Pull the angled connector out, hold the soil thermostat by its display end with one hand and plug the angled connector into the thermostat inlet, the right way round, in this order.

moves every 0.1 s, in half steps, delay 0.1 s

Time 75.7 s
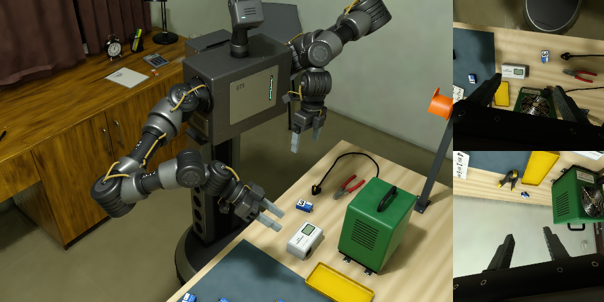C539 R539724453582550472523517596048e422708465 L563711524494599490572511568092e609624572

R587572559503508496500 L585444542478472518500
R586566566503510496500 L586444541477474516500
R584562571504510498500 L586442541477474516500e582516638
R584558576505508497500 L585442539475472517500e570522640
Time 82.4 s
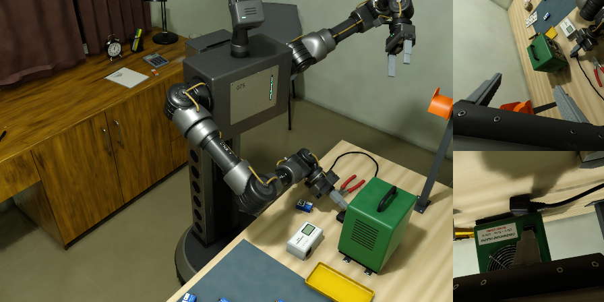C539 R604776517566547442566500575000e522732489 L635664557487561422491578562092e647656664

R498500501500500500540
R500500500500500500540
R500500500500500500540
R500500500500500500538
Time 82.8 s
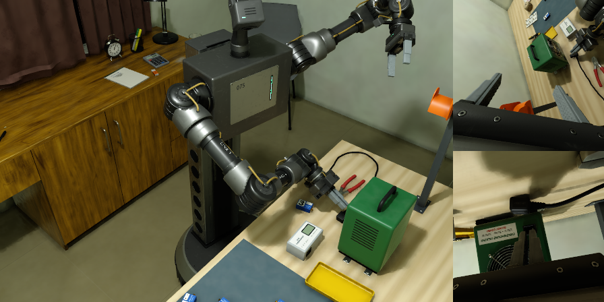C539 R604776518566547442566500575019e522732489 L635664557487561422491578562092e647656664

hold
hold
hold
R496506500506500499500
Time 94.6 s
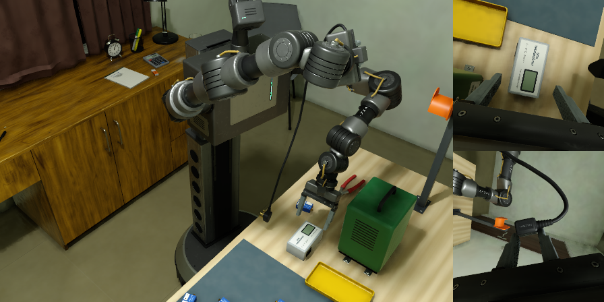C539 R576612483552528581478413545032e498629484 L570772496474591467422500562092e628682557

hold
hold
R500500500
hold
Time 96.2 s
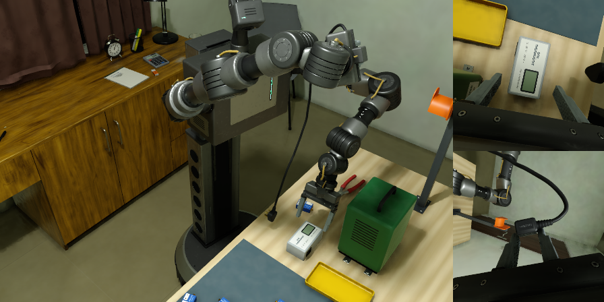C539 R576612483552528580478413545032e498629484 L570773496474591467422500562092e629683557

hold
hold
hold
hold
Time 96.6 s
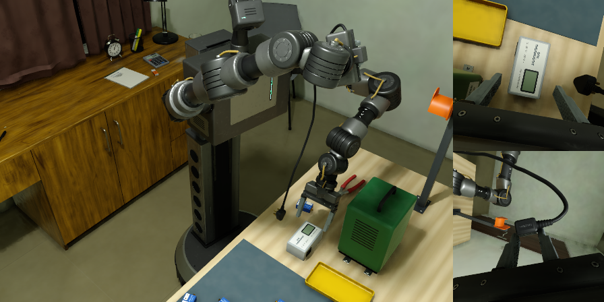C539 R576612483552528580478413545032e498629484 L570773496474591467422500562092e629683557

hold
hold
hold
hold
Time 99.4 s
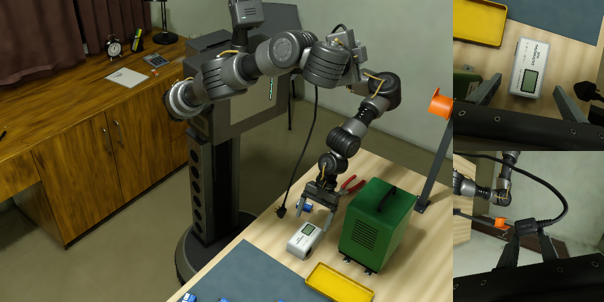C539 R576612483552528580478413545032e498629484 L570773496474591467422500562092e629683557

hold
hold
hold
hold
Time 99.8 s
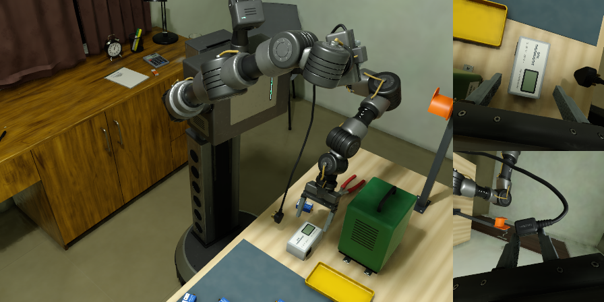C539 R576612483552528580478413545032e498629484 L570773496474591467422500562092e629683557

hold
hold
hold
hold
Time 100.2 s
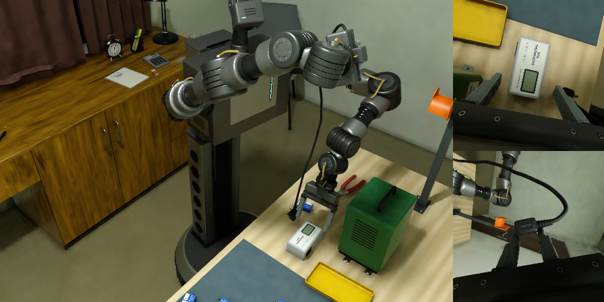C539 R576612483552528580478413545032e498629484 L570773496474591467422500562092e629683557

hold
hold
hold
hold
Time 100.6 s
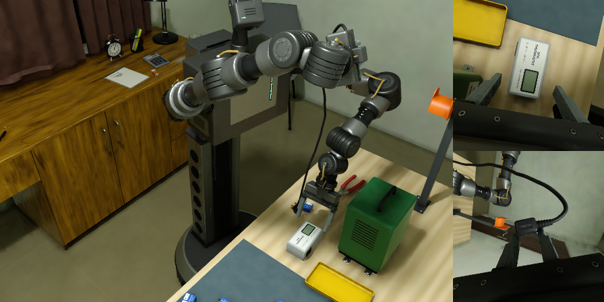C539 R576612483552528580478413545032e498629484 L570773496474591467422500562092e629683557

hold
hold
hold
hold
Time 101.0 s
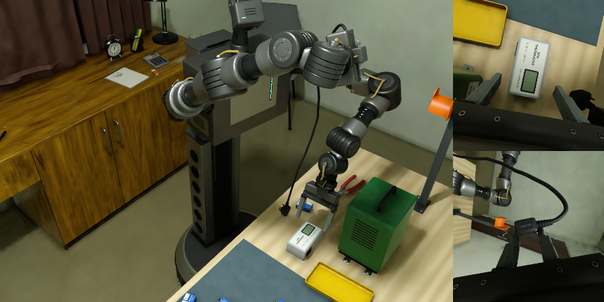C539 R576612483552528580478413545032e498629484 L570773496474591467422500562092e629683557

hold
hold
hold
hold
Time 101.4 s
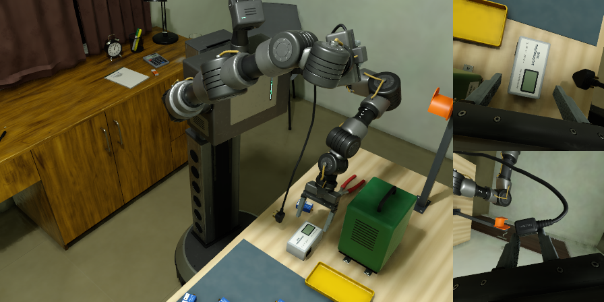C539 R576612483552528580478413545032e498629484 L570773496474591467422500562092e629683557

hold
hold
hold
hold
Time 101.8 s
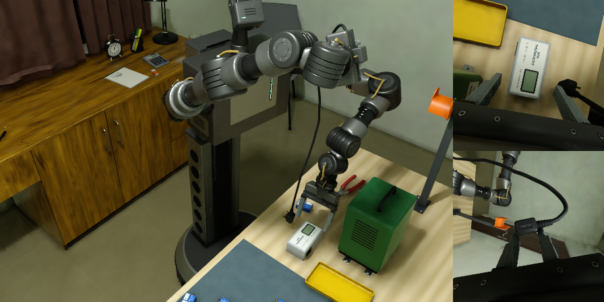C539 R576612483552528580478413545032e498629484 L570773496474591467422500562092e629683557

hold
hold
hold
hold
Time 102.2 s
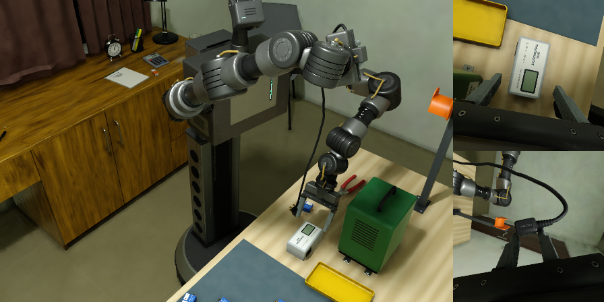C539 R576612483552528580478413545032e498629484 L570773496474591467422500562092e629683557

hold
hold
hold
hold
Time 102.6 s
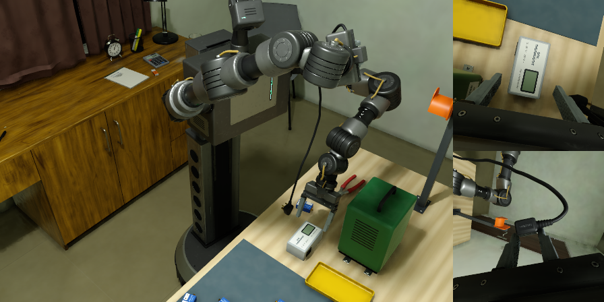C539 R576612483552528580478413545032e498629484 L570773496474591467422500562092e629683557

hold
hold
hold
hold
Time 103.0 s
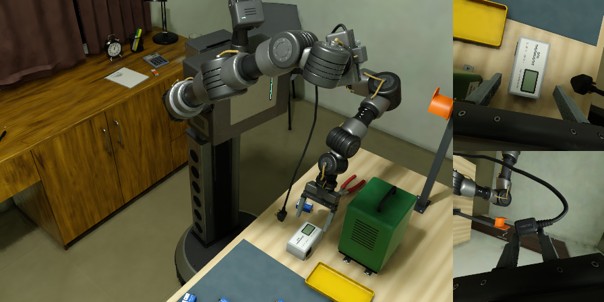C539 R576612483552528580478413545032e498629484 L570773496474591467422500562092e629683557

hold
hold
hold
hold
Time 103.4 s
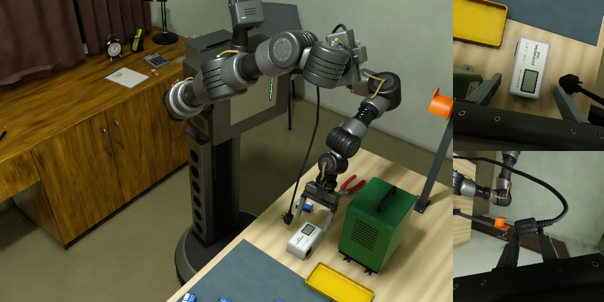C539 R576612483552528580478413545032e498629484 L570773496474591467422500562092e629683557

hold
hold
hold
hold
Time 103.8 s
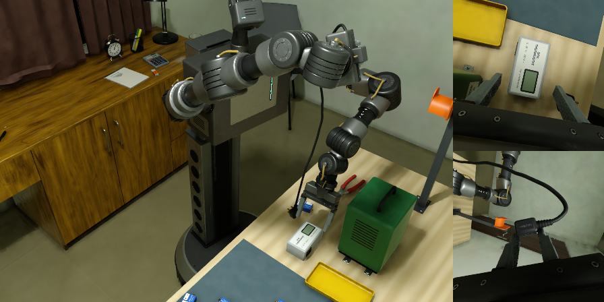C539 R576612483552528580478413545032e498629484 L570773496474591467422500562092e629683557

hold
hold
hold
hold
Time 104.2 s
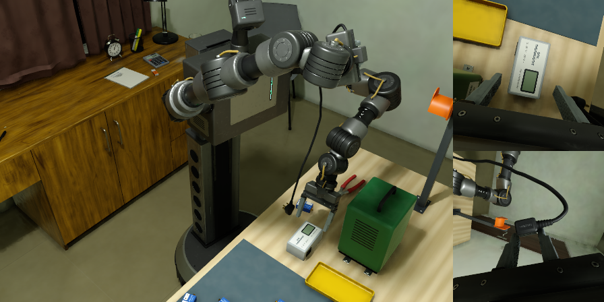C539 R576612483552528580478413545032e498629484 L570773496474591467422500562092e629683557

hold
hold
hold
hold
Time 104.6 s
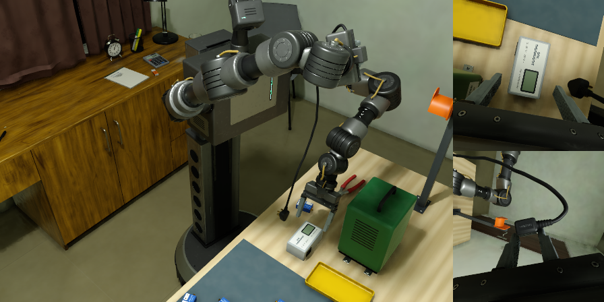C539 R576612483552528580478413545032e498629484 L570773496474591467422500562092e629683557

hold
hold
hold
hold
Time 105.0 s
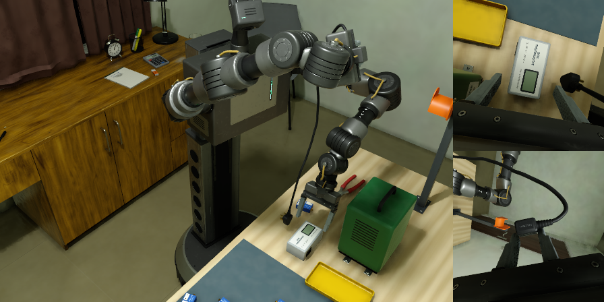C539 R576612483552528580478413545032e498629484 L570773496474591467422500562092e629683557

hold
hold
hold
hold
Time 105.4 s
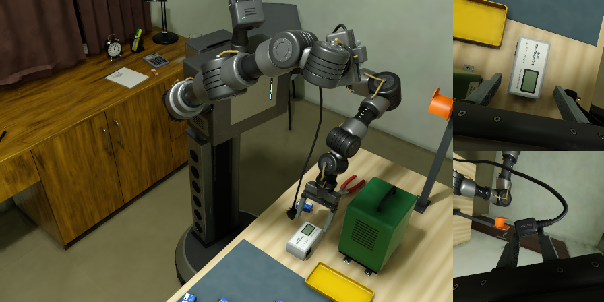C539 R576612483552528580478413545032e498629484 L570773496474591467422500562092e629683557

hold
hold
hold
hold
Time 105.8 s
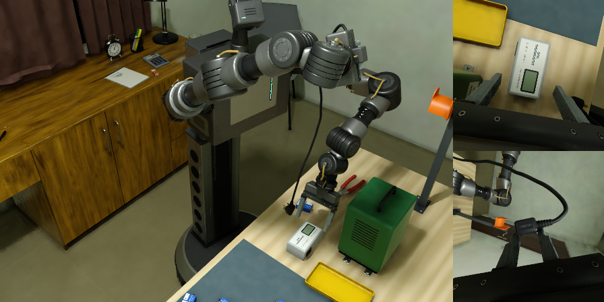C539 R576612483552528580478413545032e498629484 L570773496474591467422500562092e629683557

hold
hold
hold
hold
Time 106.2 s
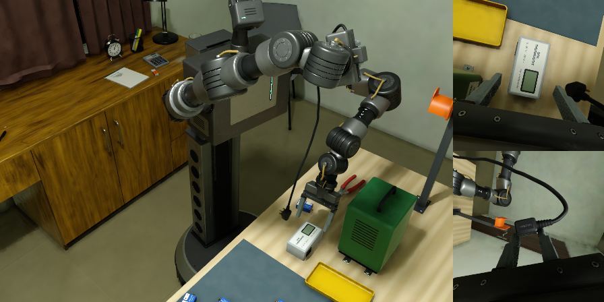C539 R576612483552528580478413545032e498629484 L570773496474591467422500562092e629683557

hold
hold
hold
hold
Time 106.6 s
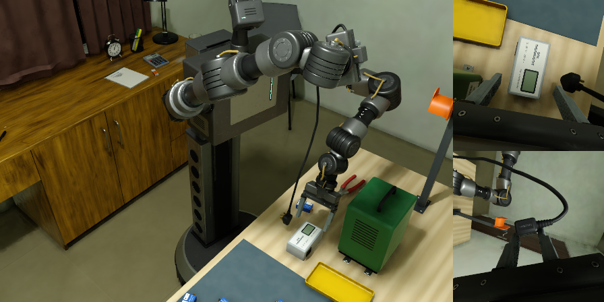C539 R576612483552528580478413545032e498629484 L570773496474591467422500562092e629683557

hold
hold
hold
hold
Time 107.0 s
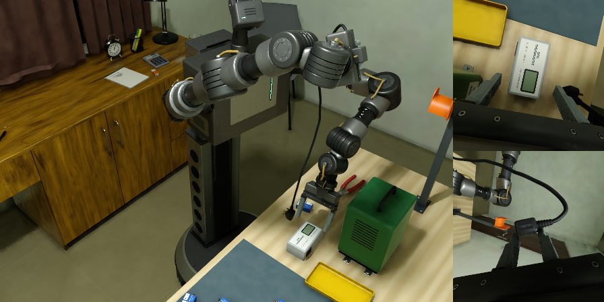C539 R576612483552528580478413545032e498629484 L570773496474591467422500562092e629683557

hold
hold
R498502496 L497510499
R495506489e487506489 L496522497
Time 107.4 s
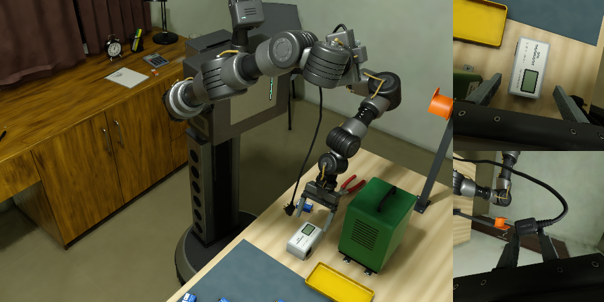C539 R576612483552528580478413545032e498629484 L570774496474591467422500562092e628683557

R492514480 L495540496
R488518472 L494554492
R487524471500500500500 L494560492
R489526474499500498500 L492554493
